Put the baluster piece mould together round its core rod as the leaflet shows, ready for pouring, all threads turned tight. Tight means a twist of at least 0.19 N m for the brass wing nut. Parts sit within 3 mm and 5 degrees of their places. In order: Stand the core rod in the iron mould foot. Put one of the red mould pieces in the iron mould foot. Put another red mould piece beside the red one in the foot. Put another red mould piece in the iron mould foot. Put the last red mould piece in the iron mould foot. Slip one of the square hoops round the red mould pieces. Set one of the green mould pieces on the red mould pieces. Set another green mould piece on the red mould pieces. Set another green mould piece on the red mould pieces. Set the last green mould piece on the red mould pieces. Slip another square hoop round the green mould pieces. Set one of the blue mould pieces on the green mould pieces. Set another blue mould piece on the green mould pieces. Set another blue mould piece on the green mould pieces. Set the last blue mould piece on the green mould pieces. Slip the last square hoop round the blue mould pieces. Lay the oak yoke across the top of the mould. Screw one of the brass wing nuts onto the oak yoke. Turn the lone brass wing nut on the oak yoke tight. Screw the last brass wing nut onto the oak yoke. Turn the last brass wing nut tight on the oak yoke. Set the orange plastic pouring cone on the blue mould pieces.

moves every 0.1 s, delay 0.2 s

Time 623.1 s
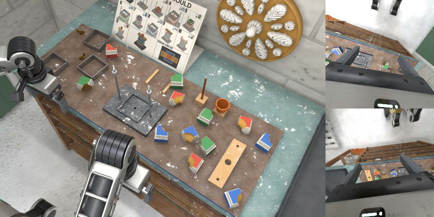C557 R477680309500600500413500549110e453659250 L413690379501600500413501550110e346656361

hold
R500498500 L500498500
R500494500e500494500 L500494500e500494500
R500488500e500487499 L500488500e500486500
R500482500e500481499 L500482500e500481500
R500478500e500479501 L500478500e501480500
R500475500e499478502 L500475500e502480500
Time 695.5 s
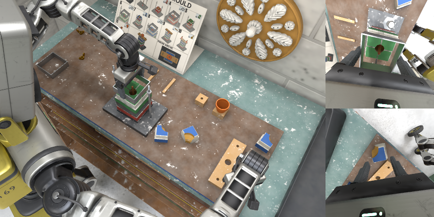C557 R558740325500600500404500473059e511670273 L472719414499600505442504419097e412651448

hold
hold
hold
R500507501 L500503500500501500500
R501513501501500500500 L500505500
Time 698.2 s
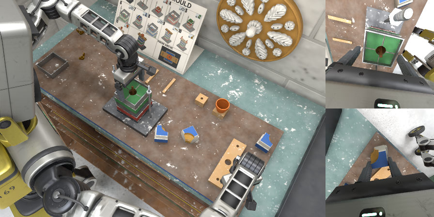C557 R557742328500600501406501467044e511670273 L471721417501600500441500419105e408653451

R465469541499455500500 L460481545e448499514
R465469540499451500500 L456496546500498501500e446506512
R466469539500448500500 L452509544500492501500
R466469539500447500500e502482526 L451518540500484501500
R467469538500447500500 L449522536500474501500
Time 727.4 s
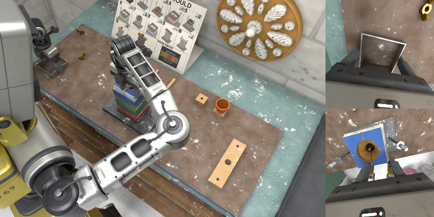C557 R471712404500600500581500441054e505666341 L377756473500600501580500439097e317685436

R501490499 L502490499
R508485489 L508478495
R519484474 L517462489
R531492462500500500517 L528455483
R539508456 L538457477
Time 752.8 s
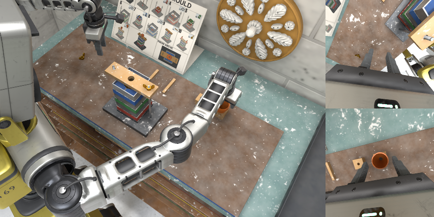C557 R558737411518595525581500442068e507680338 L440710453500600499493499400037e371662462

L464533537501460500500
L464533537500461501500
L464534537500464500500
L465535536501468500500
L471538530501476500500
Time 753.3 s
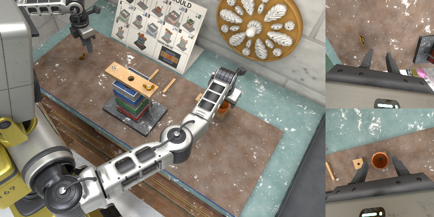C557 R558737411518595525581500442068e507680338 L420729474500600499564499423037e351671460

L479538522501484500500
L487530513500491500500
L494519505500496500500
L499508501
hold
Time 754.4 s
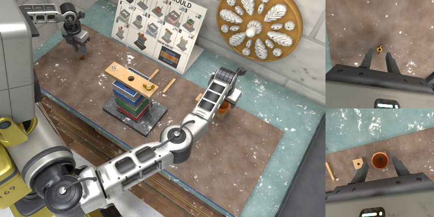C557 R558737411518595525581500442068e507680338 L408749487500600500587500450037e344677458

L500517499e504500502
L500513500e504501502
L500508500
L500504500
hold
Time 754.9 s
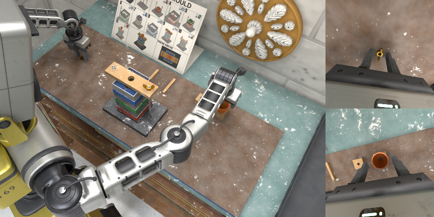C557 R558737411518595525581500442068e507680338 L408757486500600500587500450037e346677458

L500500500
L500499500500500500471
hold
hold
hold
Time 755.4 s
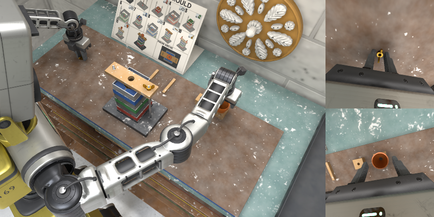C557 R558737411518595525581500442068e507680338 L408758486500600500587500450016e346678458

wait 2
L501494499
L503486497
L508472490
L514460482
L522457473
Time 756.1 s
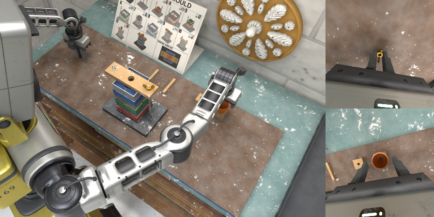C557 R558737411518595525581500442068e507680338 L409753485500600500587500450016e346677458

L529460465
L532463461500502501500
L532464461500505500500e524484507
L531463461499514500500
L531462462499524500500
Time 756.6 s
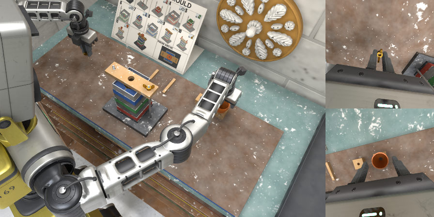C557 R558737411518595525581500442068e507680338 L423731467500600501585500448016e350673460

L531462462499531500500
L530461463499534500500
L530460463500536500500
L530460463500536500500
L531462462500535500500e541475492
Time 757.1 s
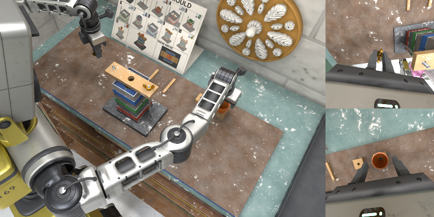C557 R558737411518595525581500442068e507680338 L440709446500600500548500412016e368663462

L530468463499532500500
L524488471499523500500
L516508481500513500500
L508514490500506499500
L503511496
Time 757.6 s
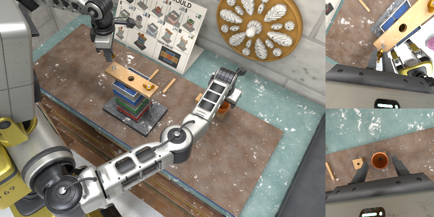C557 R558737411518595525581500442068e507680338 L454695427499600500494500400016e389652458

L500506500
L500502500500500500500
hold
hold
L500502500499500500500
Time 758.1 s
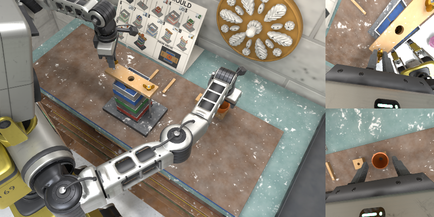C557 R558737411518595525581500442068e507680338 L456699426500600500490500400016e392654458

L500505501
L500506501
L500506500
L500507499
L500508500
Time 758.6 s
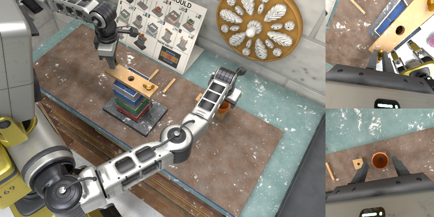C557 R558737411518595525581500442068e507680338 L456701426500600499490499401016e392655458

L500505500
L500502500
hold
hold
L501500500500523500500
L501500500500546500500e501504501
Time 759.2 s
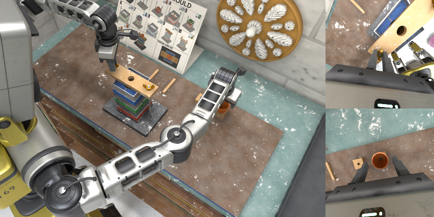C557 R558737411518595525581500442068e507680338 L456704426500600500490500400016e392656459

L501500500499554499500
L501500500499554499500
L501500500500554500500
L501500500500551500534e501504501
L501500500500531500500
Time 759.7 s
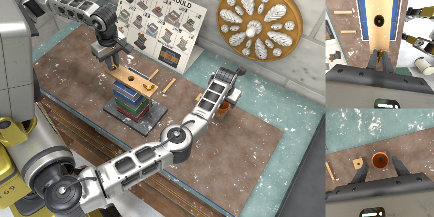C557 R558737411518595525581500442068e507680338 L456704426500600499418500443016e393659459

L500500500500510500500
hold
L501500502
L506496512500494500500
L511493523500489500500
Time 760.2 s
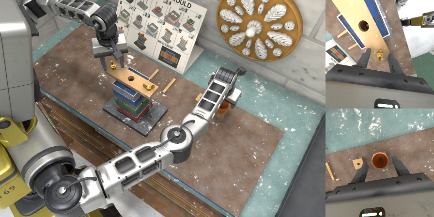C557 R558737411518595525581500442068e507680338 L456704426500600500403500478050e393660459

L514495521500488500500
L515499513500487500500
L516500502500487500500
L516500492500487500500
L512500484500487500500
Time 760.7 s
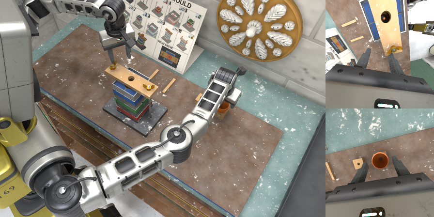C557 R558737411518595525581500442068e507680338 L463702434500600499409500458050e395659459

L506499481500487500500
L496500483500488500500
L487500489500488499500
L481500498500487499500
L477500507500487500500
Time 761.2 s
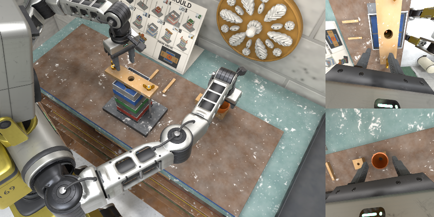C557 R558737411518595525581500442068e507680338 L465702426500600499422499437049e401658456

L479500515500487501500
L483500520500487501500
L492501521500488501500e486499503
L502501519500488500500
L512500512500487500500
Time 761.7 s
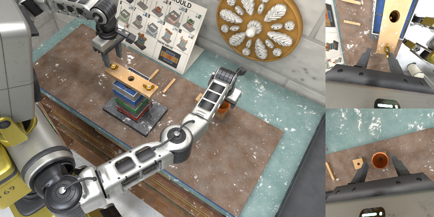C557 R558737411518595525581500442068e507680338 L455702433500600499440500420050e390659460

L517500505500487500500
L518501496500488500500
L516501489501487500500
L509500484501487500500
L499499483500488500500
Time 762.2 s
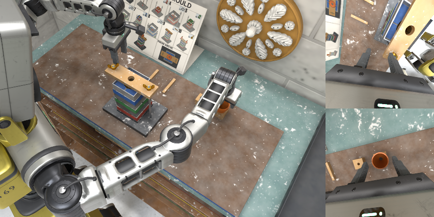C557 R558737411518595525581500442068e507680338 L462702435500600499461499408050e393658459

L487500486500488500500
L479500491500487500500
L475500499500487500500
L475500506500487500500
L480500512499487500500
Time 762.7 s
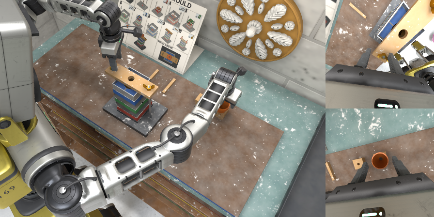C557 R558737411518595525581500442068e507680338 L457702429500600500485500401050e393656458

L489500516499488500500
L500500517500488501500
L510500515500487501500
L517501508500487500500e512495497
L519501501501488500500
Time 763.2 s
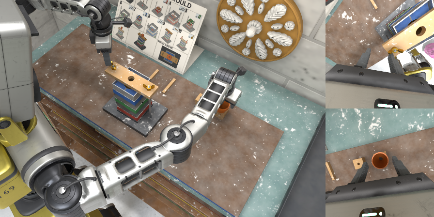C557 R558737411518595525581500442068e507680338 L451702436500600499510499400050e384657461

L517500493501488500500
L510500487500487500500
L499500483500487499500
L490500481500487499500
L481500483500487500500
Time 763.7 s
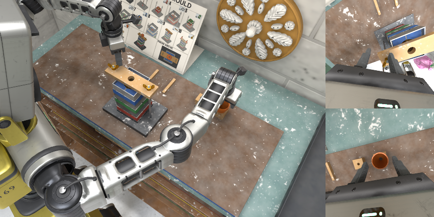C557 R558737411518595525581500442068e507680338 L459703434500600499534499406049e391655458

L476500488500488501500
L476500498500488500500
L480500506500487500500
L489501513499487501500
L498501517499488501500
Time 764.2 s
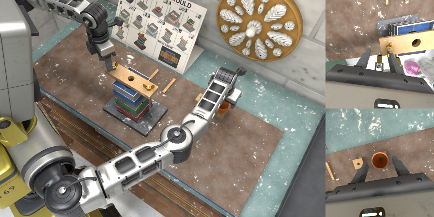C557 R558737411518595525581500442068e507680338 L448703428501600500556499417050e384654460

L508500517500488500500
L514500513501487500500
L517500505501487500500
L517501497500487500500e515494496
L511500487500487500500e513492495
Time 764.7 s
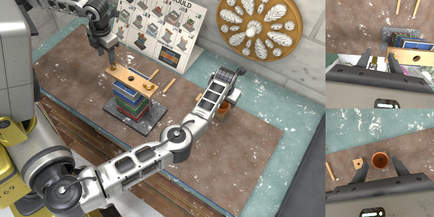C557 R558737411518595525581500442068e507680338 L450703436500600500574500433050e382655460

L504499480500488500500
L496500476500488500500
L491501477500488500500
L500504488500493500500
L513507501
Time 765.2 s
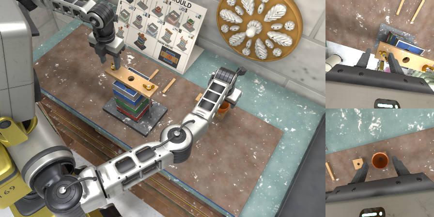C557 R558737411518595525581500442068e507680338 L453703427500600500588500453050e388652458

L512507504
L504503502
hold
L500499500
L501500500500500500460
